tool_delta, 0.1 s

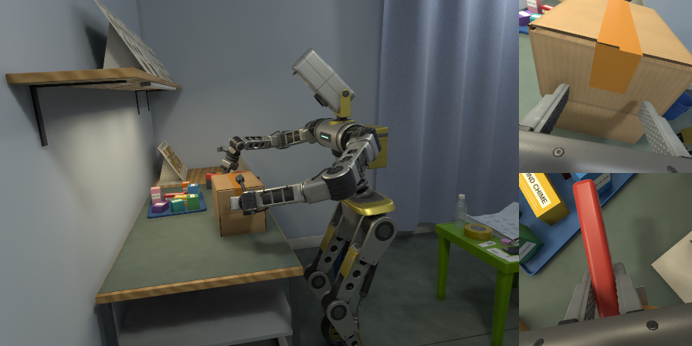R -214 437 1726, -43 89 15, 33 -1 95, 22. L -88 413 1242, -20 34 92, 98 0 21, 83. Base. Camera 556, -1 23 97, 100 6 0

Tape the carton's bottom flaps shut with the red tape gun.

R479500540499498500479 L500501499500500500500 B500500500
